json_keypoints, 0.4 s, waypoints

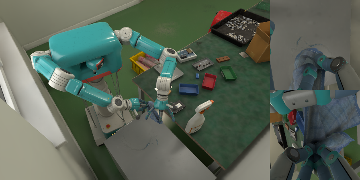R 495 204 889, 1 84 -54, -72 -37 -59, 0, tips 0 -8 125, 7 0 127, 0 4 127, -7 0 128. L 614 230 886, 41 -28 -87, 77 -41 49, 0, tips 0 9 125, 75 0 122, 0 -3 127, -75 0 122. Camera 1002 -49 1756, -58 22 -79, 41 91 -5
{"right": {"points": [493.7, 103.0, 953.5, 502.3, 207.8, 894.8, 488.0, 200.4, 882.9], "thumb": [0.0, -8.1, 125.0], "index": [6.6, 0.0, 126.6], "middle": [0.0, 4.1, 127.1], "ring": [-7.2, 0.0, 128.2]}, "left": {"points": [565.2, 264.4, 990.5, 622.0, 226.4, 891.4, 606.7, 234.6, 881.5], "thumb": [0.0, 8.6, 125.0], "index": [75.4, 0.0, 121.7], "middle": [0.0, -3.0, 126.6], "ring": [-75.4, 0.0, 121.9]}}

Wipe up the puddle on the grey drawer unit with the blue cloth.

{"right": {"points": [489.1, 104.6, 953.0, 495.8, 209.7, 894.7, 481.5, 202.2, 882.9], "thumb": [0.0, 24.5, 99.3], "index": [-36.1, 0.0, 83.1], "middle": [0.0, -41.7, 83.5], "ring": [41.8, 0.0, 83.2]}, "left": {"points": [567.6, 265.1, 990.2, 625.7, 227.8, 891.6, 610.4, 235.8, 881.5], "thumb": [0.0, -23.6, 98.7], "index": [76.0, 0.0, 121.4], "middle": [0.0, 42.8, 82.1], "ring": [-75.3, 0.0, 122.0]}}
